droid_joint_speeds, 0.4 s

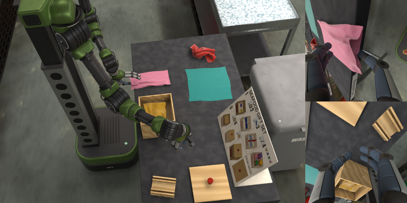R joints 46 27 83 40 -100 109, 511 -572 201, 0 0 -100, -82 -58 0, 19, tips 0 -19 145, 12 17 147, -12 17 146. L joints -69 -23 104 -5 -79 70, 270 13 -1, 71 0 -71, -71 -1 -71, 58, tips 0 9 145, 12 -65 146, -12 -65 147. Torso joints 717. Base. Camera 404 -1271 1566, -1 58 -81, 99 -8 -7

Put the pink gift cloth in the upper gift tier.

[0.00, 0.00, 0.00, 0.00, 0.00, 0.00, 0.85, 0.000, 0.000, 0.000, 0.000, 0.000, 0.000, 0.000, 0.000, 0.000, 0.22, 0.02, 0.16, 0.18, -0.25, -0.25, 0.54, 0.000, 0.000, 0.000, 0.000, 0.000, 0.000, 0.000, 0.000, 0.000, 0.000, 0.000, 0.000, 0.000]
